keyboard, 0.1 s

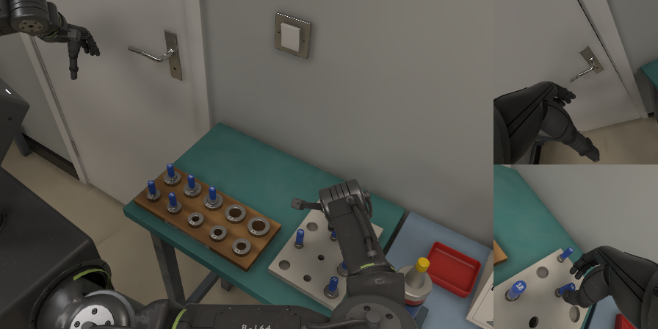R 181 765 571, -1 100 0, 35 0 94, 27, tips 13 19 104, 20 60 105, 6 59 105, -9 34 55, -18 33 50. L -373 579 879, 0 100 -1, -25 -1 -97, 81, tips 13 10 103, 18 -89 104, 3 -90 105, -11 -90 102, -24 -88 86. Base. Camera 846, 0 72 69, 100 0 0

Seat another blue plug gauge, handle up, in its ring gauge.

-
